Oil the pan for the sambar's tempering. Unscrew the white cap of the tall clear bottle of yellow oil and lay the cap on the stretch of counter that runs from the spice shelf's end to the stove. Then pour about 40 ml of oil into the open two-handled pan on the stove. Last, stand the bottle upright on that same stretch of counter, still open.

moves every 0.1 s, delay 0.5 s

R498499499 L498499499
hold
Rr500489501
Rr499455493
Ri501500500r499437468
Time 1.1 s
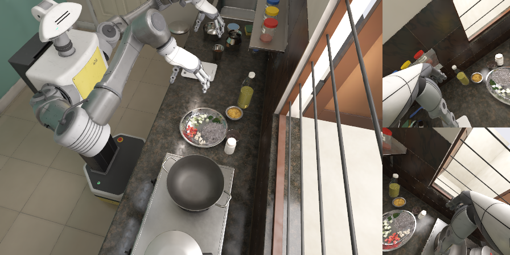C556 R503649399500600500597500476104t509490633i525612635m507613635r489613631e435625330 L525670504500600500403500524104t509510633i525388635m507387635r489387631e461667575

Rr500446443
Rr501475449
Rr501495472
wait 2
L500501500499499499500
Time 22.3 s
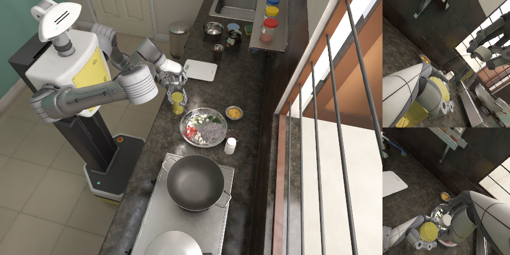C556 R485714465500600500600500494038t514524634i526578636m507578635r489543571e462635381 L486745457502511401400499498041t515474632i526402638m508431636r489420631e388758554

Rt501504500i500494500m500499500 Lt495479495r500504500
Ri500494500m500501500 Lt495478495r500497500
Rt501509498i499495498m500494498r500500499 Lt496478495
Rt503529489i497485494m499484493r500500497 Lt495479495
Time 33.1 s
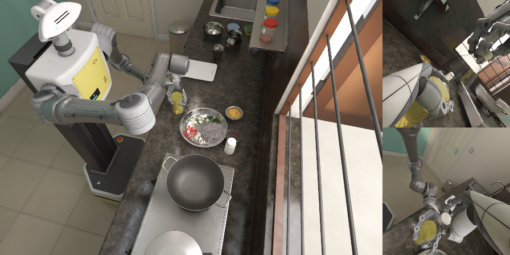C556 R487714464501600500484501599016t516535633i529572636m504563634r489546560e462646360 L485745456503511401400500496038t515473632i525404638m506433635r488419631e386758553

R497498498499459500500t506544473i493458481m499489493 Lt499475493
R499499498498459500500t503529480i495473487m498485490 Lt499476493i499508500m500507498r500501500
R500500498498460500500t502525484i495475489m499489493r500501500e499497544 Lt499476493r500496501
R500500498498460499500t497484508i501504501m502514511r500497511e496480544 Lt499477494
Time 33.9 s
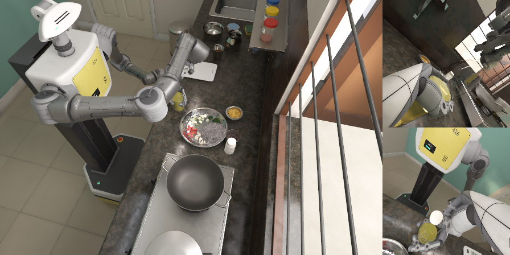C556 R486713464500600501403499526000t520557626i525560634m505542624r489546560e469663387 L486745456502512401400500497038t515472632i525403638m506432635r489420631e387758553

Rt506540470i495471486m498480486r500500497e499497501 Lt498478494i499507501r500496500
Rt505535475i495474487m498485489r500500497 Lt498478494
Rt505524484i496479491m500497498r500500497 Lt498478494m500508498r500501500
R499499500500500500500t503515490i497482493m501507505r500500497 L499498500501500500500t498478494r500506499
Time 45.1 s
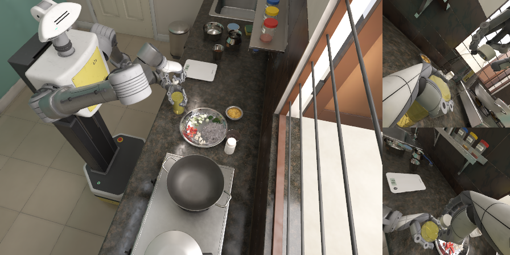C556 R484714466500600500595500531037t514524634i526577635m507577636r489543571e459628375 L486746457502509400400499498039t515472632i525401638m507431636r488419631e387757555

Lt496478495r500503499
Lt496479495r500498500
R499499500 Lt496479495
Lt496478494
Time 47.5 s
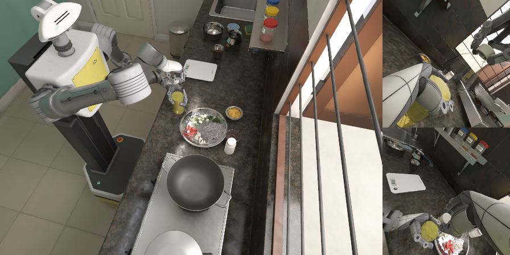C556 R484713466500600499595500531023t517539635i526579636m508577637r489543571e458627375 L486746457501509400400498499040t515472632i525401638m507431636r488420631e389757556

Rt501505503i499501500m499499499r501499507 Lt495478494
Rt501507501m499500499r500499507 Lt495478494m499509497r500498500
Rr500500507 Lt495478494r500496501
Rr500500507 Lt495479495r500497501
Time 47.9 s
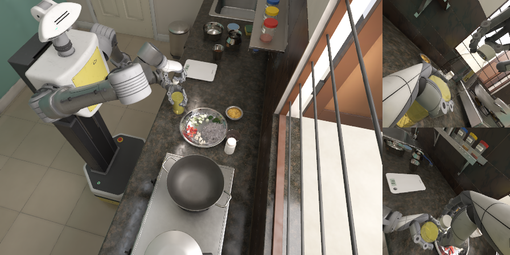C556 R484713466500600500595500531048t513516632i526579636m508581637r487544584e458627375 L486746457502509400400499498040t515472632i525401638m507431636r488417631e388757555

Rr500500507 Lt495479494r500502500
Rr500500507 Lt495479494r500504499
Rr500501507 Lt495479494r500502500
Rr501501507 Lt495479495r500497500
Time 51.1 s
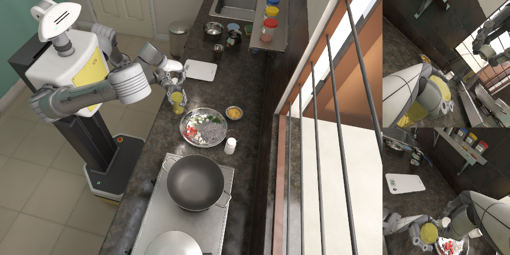C556 R485713466500600500595500531023t514527636i526564636m506568638r488556629e458627375 L485746457503510401400500497040t515473632i526402638m507431636r488420631e387758554

Lt495478494
Lt495479495r500497500
Lt495479495r500496500
Lt495479495
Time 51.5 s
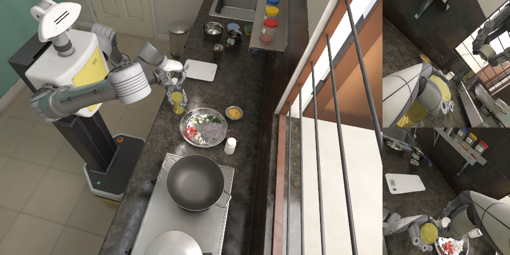C556 R485712466500600499595500531023t514527636i527564637m507568638r488556629e458627375 L485746457503510401400500497040t515473632i526402638m507431636r488417631e387758554

Lt495478494r500501500
Lt495478494r500505500
Lt495478494
Lt495479495r500498500
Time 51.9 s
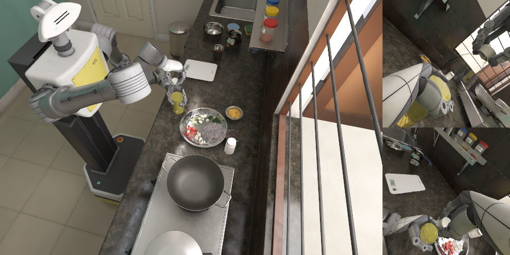C556 R485712466500600499595500531023t514527636i527564637m507568638r488556629e458627375 L485746457503510401400500497040t515473632i525402638m507431636r488419631e387758554

Lt495479495r500496500
Rt503516497i498490496 Lt495479495
Rt501507499i499502500m500497499r500502501 Lt495478494r500501500
Rt498489501i501522503m500513501r500515504 Lt495478494r500504499
Rt495472499i500539501m500529500r500531506 Lt495479495
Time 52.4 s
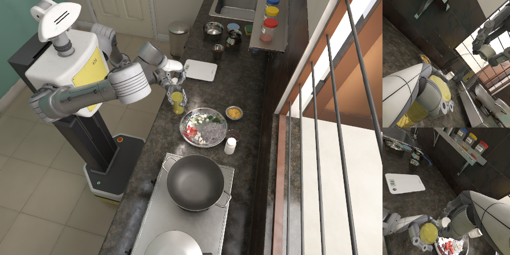C556 R485712466500600499595500531023t514527636i527564637m507568638r488556629e458627375 L485746457503510401400500497040t515472632i525402638m507431636r488421631e387758554

Rt494464497i499542497m500540497r500544503 Lt495479495m500509497r500499500
Ri497527495r500541498 Lt495479495r500497501
Rt498487497m500517497 Lt495479495
Rr500512497 Lt495479495r500501500
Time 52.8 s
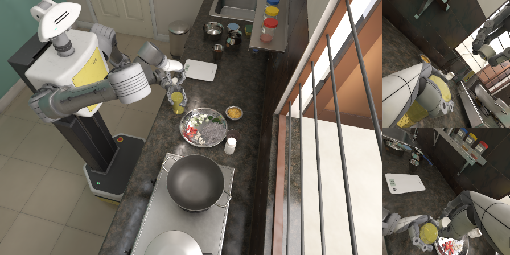C556 R485712466500600499595500531024t514527636i527565637m507568638r488556630e458627375 L485746457503510401400500497040t515472632i525402638m507431636r488417631e387758554

Lt495479495m499508498
Rt501504500i501501499m500498499r500499499 Lt495479495
R499499500t501506501i501499500m500496500r500496500 Lt495479495r500499500
R499499501t501506500i500500499m500496499r500495500 Lt495479495m500509497r500498500
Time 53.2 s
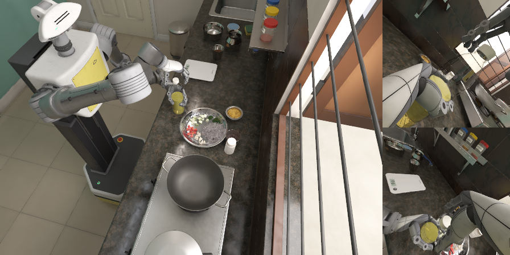C556 R485713466500600499595501531096t509495634i526607637m507607637r488601634e458627375 L486746457502510400400499498039t515472632i525402638m507431636r488419631e387757555

Rt501505500m500495500r500495500 Lt495479495
Rt501504500i500504498m500495500r500495500 Lt495479495r500501500
Rt501505500m500494500r500495500 Lt495479495r500503500
Rt501505500i501509497m500495500r500495500 Lt495479495m499508498
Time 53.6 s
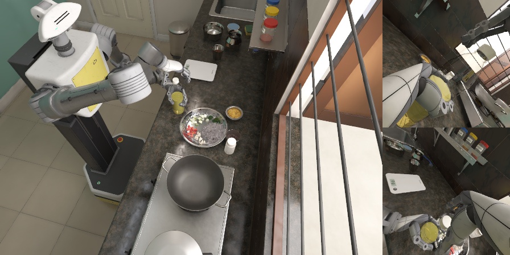C556 R485713466500600500595501531102t509491633i524608636m507612636r488612631e458627375 L486746457502510400400499498040t515472632i525402638m507431636r488419631e387757555

Rt501505500m500495500r500495500 Lt495479495r500499500
Rt501505500m500495500r500495500 Lt495479495r500497500
Rt501505500m500495500r500495500 Lt495479495m499509497
Rt501505500m500495500r500495500 Lt495479495r501500500
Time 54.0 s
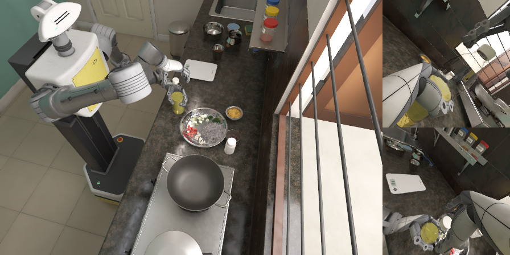C556 R485713467500600499595501531090t510499634i524603637m507605635r488606631e458627376 L486746457502510400400499498039t515472632i525402638m508431636r488418631e387757555

Rt501505500m500495500r500495500 Lt495479495r500504500
Rt501505500m500495500r500495500 Lt495479495
Rt501505500m500495500r500495500 Lt495479495r500499500
Rt501504500m500495500r500495500 Lt495479495r500496500
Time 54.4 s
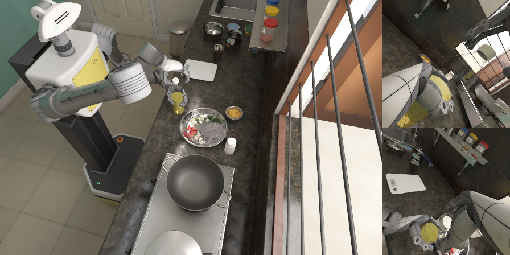C556 R485713467500600500595501531081t511506634i525607636m507598635r488599631e458627376 L486746457502510400400499498040t515472632i525402638m507431636r488418631e387757555

Rt501504500m500495500r500495500 Lt495479495
Rm500495500r500495500 Lt495479495r500501500
Rt500503500m500495500r500495500 Lt495479495r500505500
Rt500503500m500495500r500495500 Lt495479495
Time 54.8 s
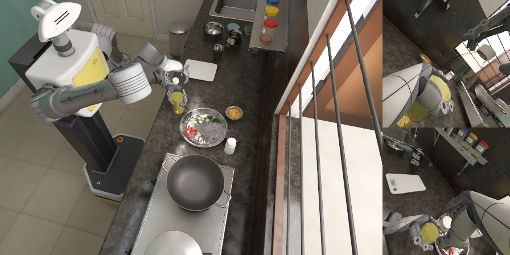C556 R485713467500600500595501531073t512511634i525608636m507593635r488593631e458627376 L486746457502510400400499498039t515472632i525402638m507431636r489421631e387757555

Rm500495500r500495500 Lt495479495r500498500
Rt500503500m500495500r500495500 Lt495479495r500496500
Rm500495500r500495500 Lt495479495
Rt500503500m500495500r500495500 Lt495479495r500501500
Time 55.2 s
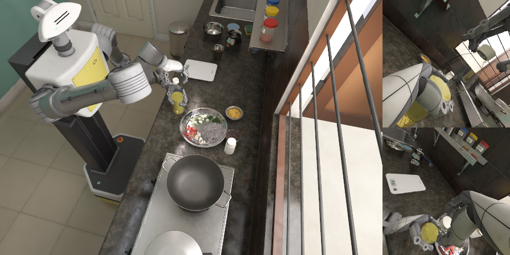C556 R485713467500600500595501531065t513516634i525608636m507586635r488586631e458627376 L486746457502510400400499498039t515472632i525402638m507431636r489418631e387757555

Rm500495500r500495500 Lt495479495r500505500
Rt500502500m500495500r500495500 Lt495479495r500504500
Rt500502500m500495500r500495500 Lt495479495r500498500
Rt500503500m500495500r500495500 Lt495479495r500496500
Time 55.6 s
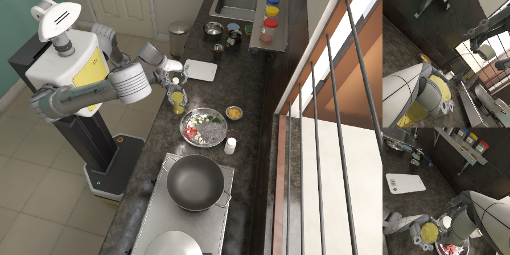C556 R485713467500600500595501531059t513518634i525608636m506580635r488581631e458627376 L486746457502510400400499498039t515472632i525402638m507431636r489418631e387757555

Rm500501500r500495500 Lt495479495
Rt500503501r500495500 Lt495479495r500501500
Rr500495500 Lt495479495r500505499
Rt500503500r500495500 Lt495479495r500504500
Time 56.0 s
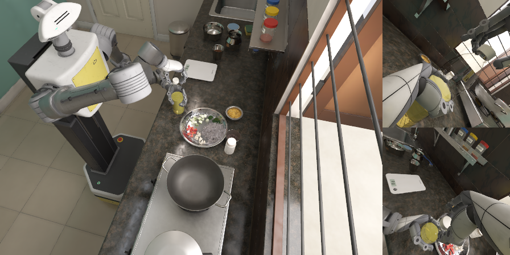C556 R485713467500600500595501531054t514521634i525608636m506574635r489574631e458627376 L486746457502510400400499498039t515472632i525402638m507431636r489421631e387757555

Rt501505500r500495500 Lt495479495m500508498r500498500
Rt501505500r500495500 Lt495479495r500496501
Rr500495500 Lt495479495
Rt500500499r500498500 Lt495479495r500501500
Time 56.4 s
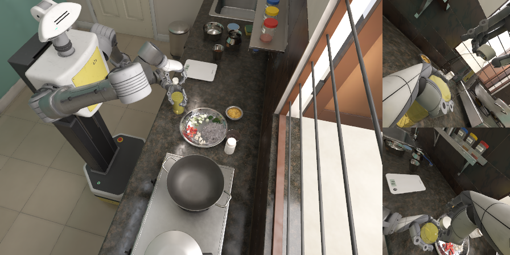C556 R485713467500600500595500531051t514524634i525608636m506574635r489568631e458627376 L486746457502510400400499498039t515472632i525402638m507431636r489417631e387757555

Rt501517495i500494501m500494498r500528500 Lt495479495r500503499
Rt504537485i499481503m500488496 Lt495479495
Rt507551471i498469502m499483493 Lt495479495m499509497r500499500
Rt506547473i499476500m499481492r500507499 Lt495480495i499507501
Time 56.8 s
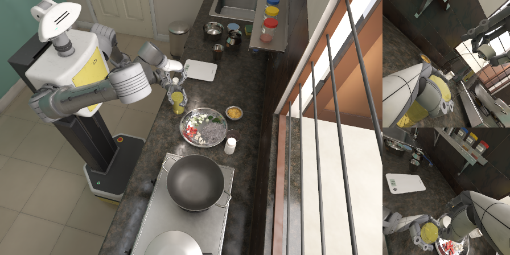C556 R485713467500600500595501531046t515528635i525608636m506574635r489562631e458627376 L486746457502510400400499498040t515472632i525402638m507431636r489418631e387757555

Rt505541476i499488499m499475490r500501500 Lt494480495
Rt507552471i499482490m499458485r500496500 Lt494480495r500501500
Rt506546477i499483491m500458486 Lt494480495r500502500
Rt503538484i500495496m500468490r500493499 Lt494480495i500509501
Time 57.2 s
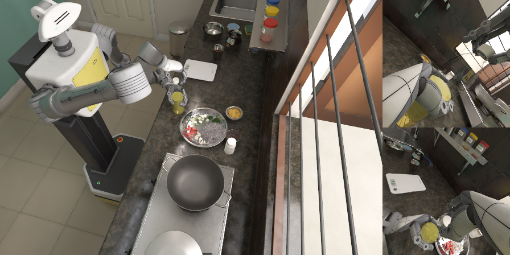C556 R485713467500600499595501531036t516534633i524597639m507575635r488581632e458627376 L486746457502510400400499498040t515472632i525402638m507431636r489420631e388757555

Rt498507500i501515502m500489497r499480490 Lt494480495r500499500
Rt494471502i502532501m502514499r500461466 Lt494480495i500508501r500497500
Rt494463500i502534498m502530497r501465448 Lt494480495
Ri501522497m501536497r502481457 Lt494480495r500501500
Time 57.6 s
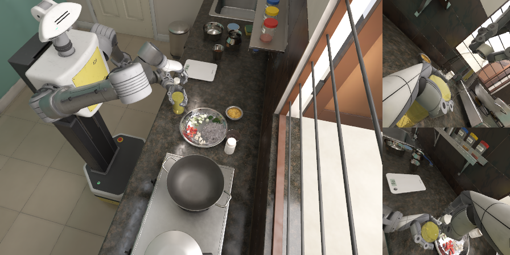C556 R484713467500600499595500531021t517539632i523576640m505578637r489587632e458627376 L486746457501509400400498499040t515472632i524400638m507431636r489418631e389757556

Rt496474496i500510498r501497475 Lt494480495r500505500
Rr500500491 Lt494480495
Rr500501495 Lt494480495r500498500
Rt500502500i500498501m500497500 Lt494480495
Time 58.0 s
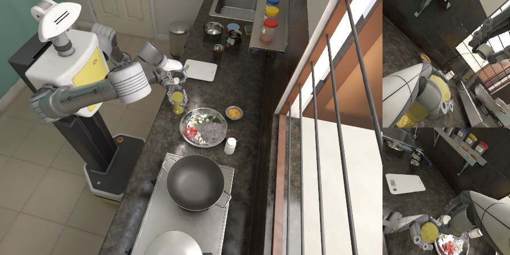C556 R485712467500600499595500531034t515533637i525590638m506577638r488561619e458627376 L486746457501509400400499499039t515472632i525402638m507431636r489418631e388757556

R500499500t501506500i500496500m500495500 Lt494480495
Ri500497500m500495500 Lt494480495r500501500
Rt501504500i500496500m500495500 Lt494480495r500504500
Rt501505500i500496500m500495500 Lt494480495
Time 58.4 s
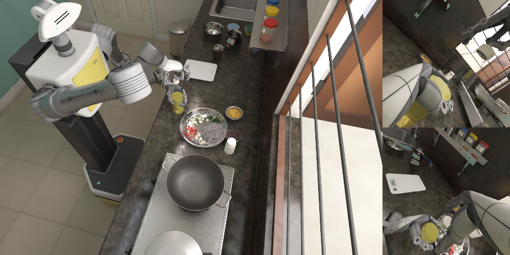C556 R485713467500600499595500531102t509494634i526612635m507612635r489543574e458627376 L486746457502510400400499498039t515472632i525402638m507431636r489421631e388757555

R499499499t501505500i500496500m500495500 Lt494480495r500498500
Rt501505500i500496500m500495500 Lt494480495
Rt501505500i500496500m500495500 Lt494480495
Rt501505500i500496500m500495500 Lt494480495r500501500
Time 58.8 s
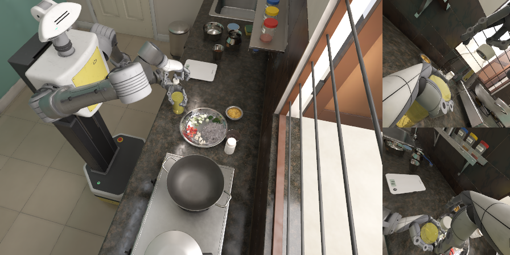C556 R485713467500600499595501531094t510497634i525607636m507608635r489544571e458627376 L486746457502510400400499498039t515472632i525402638m507431636r489418631e387757555

Rt501505500i500496500m500495500 Lt494480495i500507501r500504500
Rt501505500i500496500m500495500 Lt494480495r500503500
Rt501505500i500496500m500495500 Lt494480495r500498500
Rt501504500i500496500m500495500 Lt494480495
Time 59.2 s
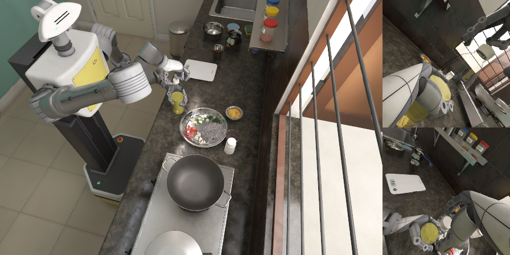C556 R485713467500600500595501531083t511503634i525602636m507602635r489544571e458627376 L486746457502510400400499498039t515472632i525402638m507431636r489418631e387757555

Rt501504500i500496500m500495500 Lt494480495
Rt501504500i500496500m500495500 Lt494480495r500501500
Rt501504500i500496500m500495500 Lt494480495r500504500
Rt501504500i500496500m500495500 Lt494480495
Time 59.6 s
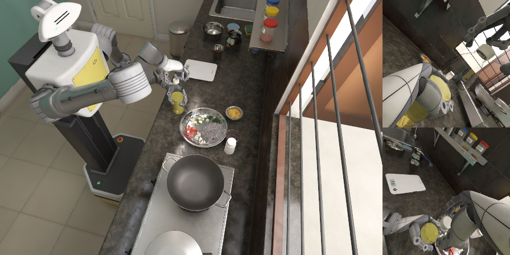C556 R485713467500600500595501531072t512509634i525597636m507595635r489544571e458627376 L486746457502510400400499498039t515472632i525402638m507431636r489421631e387757555

Rt501503500i500496500m500495500 Lt494480495r500498500
Rt501503501i500496500m500495500 Lt494480495
Rt500503501i500495500m500495500 Lt494480495
Rt501503500i500495500m500495500 Lt494480495r500501500
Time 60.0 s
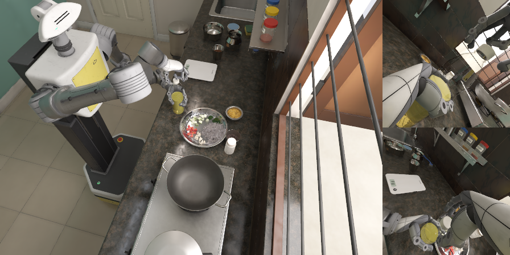C556 R485713467500600500595501531061t513514634i525592636m507589635r489544571e458627376 L486746457502510400400499498039t515472632i525402638m507431636r489418631e387757555

Rt501504500i500495500m500495500 Lt494480495r500504500
Rt501505500i500495500m500495500 Lt494480495
Ri500494500m500495500 Lt494480495r500498500
Rt501504500i500494500m500495500 Lt494480495
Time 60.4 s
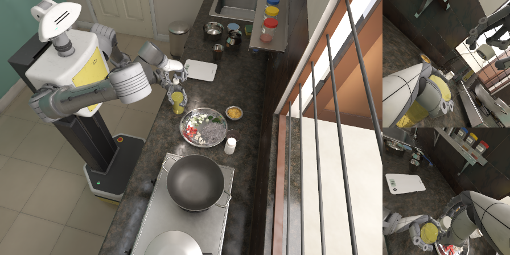C556 R485713467500600500595501531051t513518634i525587636m507583635r489544571e458627376 L486746457502510400400499498039t515472632i525402638m507431636r489418631e387757555

Rt501505500i500494500m500495500 Lt494480495
Ri500494500m500499500 Lt494480495r500501500
Rt501505500i500494500 Lt494480495r500504500
Rt501505500i500494500 Lt494480495
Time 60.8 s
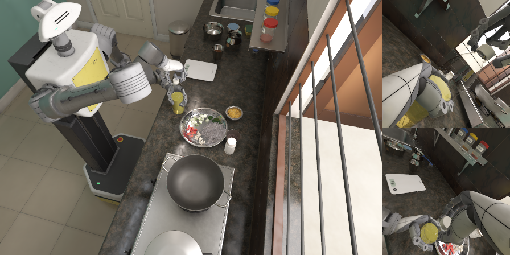C556 R485713467500600500595501531041t514522634i525581636m507577635r489544571e458627376 L486746457502510400400499498039t515472632i525402638m507431636r489421631e387757555

Rt500500499i500494500 Lt494480495r500498500
Rt500499500i500494500 Lt494480495
Rt502518495i499491497m500491497r500500499 Lt494480495
Rt505539485i498483493m499481492r500500497 Lt494480495r500501500
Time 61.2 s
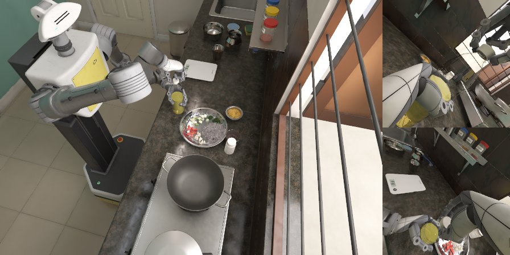C556 R485713467500600500595500531030t515528634i525574636m507573636r489544571e458627376 L486746457502510400400499498039t515472632i525402638m507431636r489418631e387757555

Rt505542481i497481491m499481491 Lt494480495r500504500
Rt505540482i497481492m499480491r500500497 Lt494480495
Rt504539482m500479491r500500497 Lt494480495r500498500
Rt504538483r500500497 Lt494480495
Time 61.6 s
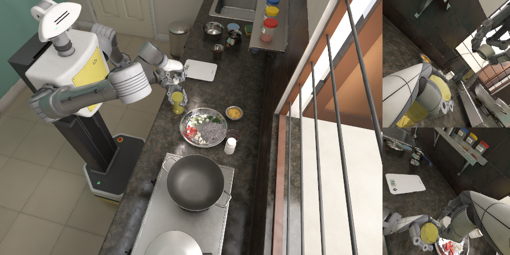C556 R485713467500600500595500531027t515528634i525568636m507574636r489544571e458627376 L486746457502510400400499498039t515472632i525402638m507431636r489418631e387757555

Rt504538482r500500497 Lt494480495
Rt504538482i496483493r500501497 Lt494480495r500501500
Rt505541480i496482492m500478490r500501497 Lt494480495r500504500
Rt505543479i496480492m500476489r500501497 Lt494480495
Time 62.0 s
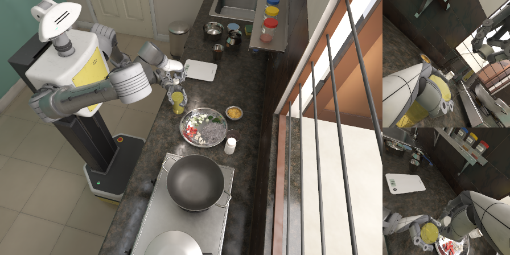C556 R485713467500600500595500531020t516533634i526565635m505572635r489544568e459628376 L486746457502510400400499498039t515472632i525402638m507431636r489421631e387757555

Rt505543479 Lt494480495r500498500
Rt506547474i496478490m498474487r500501498 Lt494480495
Rt507551469i495476488m497471485 Lt494480495
Rt507551469i494477489r500502499 Lt494480495r500501500
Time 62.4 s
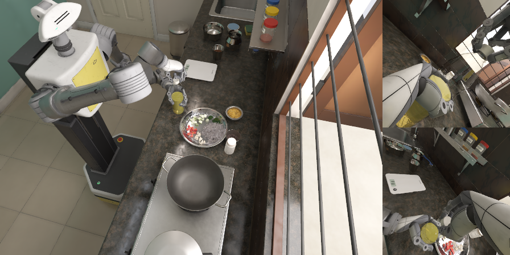C556 R485713467500600499595500531020t516533634i526565635m506572635r489544564e459627376 L486746457502510400400499498039t515472632i525402638m507431636r489418631e387757555

Rt507551469i494478490m503469484 Lt494480495r500504500
Rt507551469 Lt494480495
Rt507551469i493483492m499467483 Lt494480495r500498500
Rt507550469m500466482 Lt494480495
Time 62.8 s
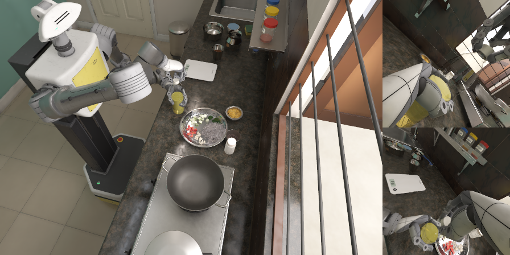C556 R485713467500600499595500531019t516533634i527564635m506572635r489545561e458627376 L486746457502510400400499498039t515472632i525402638m507431636r489418631e387757555

Rt507550469i493487493 Lt494480495
Rt507550469i492489494 Lt494480495r500501500
Rt507550469 Lt494480495r500504500
Ri493487493r499497507 Lt494480495
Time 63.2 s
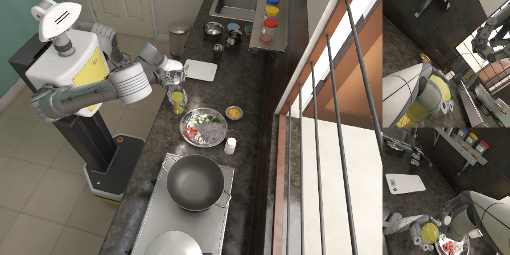C556 R485713467500600500595500531014t516535633i529557633m505573635r489547560e459627376 L486746457502510400400499498039t515472632i525402638m507431636r489421631e388757555

Rm497465481r498499510 Lt494480495i500507501r500498500
Rt509542473i499491495r498499511 Lt493480495
Rt509538473r499501512 Lt501475493i498510501m499512495
Rr500501511 Lt502475493r500502500
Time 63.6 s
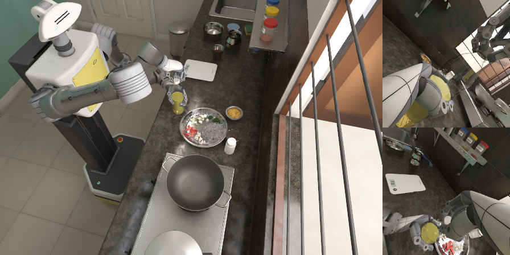C556 R485713467500600500595500531013t516536633i528555632m507574636r489547560e459627376 L486746457502510400400499498039t515472632i525402638m507431636r489418631e388757555

Rm498486489r500501510 Lt502475493r500504500
Rr500499508 Lt502475493i499507501
Rr500498507 Lt502475493m499510497r500497500
Rr500498506 Lt502475493m499509497r500495500
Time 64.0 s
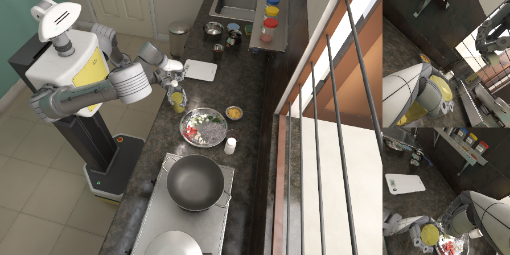C556 R485713467500600500595500531000t519550629i521559633m507555629r488545570e459628376 L485746456502510401400500498039t515473632i526404638m507431636r489418631e387757555

Rr500499507 Lt502475493
Rr500499507 Lt502475493r500504500
Rr501499507 Lt502475493
Rr501499507 Lt502475493
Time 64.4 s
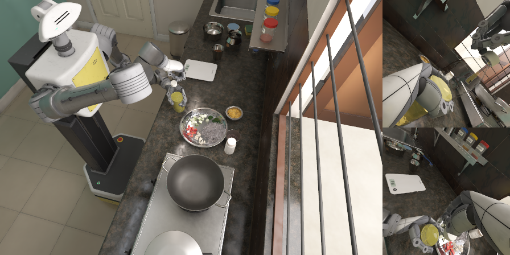C556 R485713467500600500595500531000t521558625i522564634m506552627r487545583e459628376 L485746456503511401400501498037t515472632i525405638m507433635r489420631e387758554

Rr500500507 Lt502475493r500496500
Rr500500507 Lt502475493
Rr500501507 Lt502475493
Rr500501507 Lt502475493r500505499
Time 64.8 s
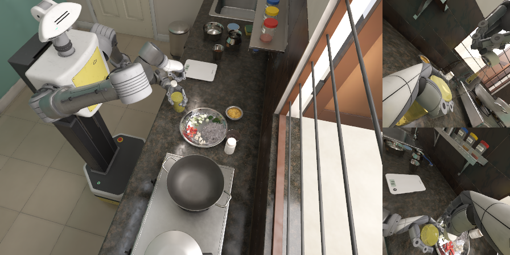C556 R485713467500600500595500531000t521558625i522564634m506552627r487543592e459628376 L485746456503511401400501497038t515473632i525404638m507433635r489417631e387758554

Rr500502507 Lt502475493r500505500
Rr500502507 Lt502475493
Rr501503507 Lt502475493m500508498r500496501
Rr500503507 Lt502475493
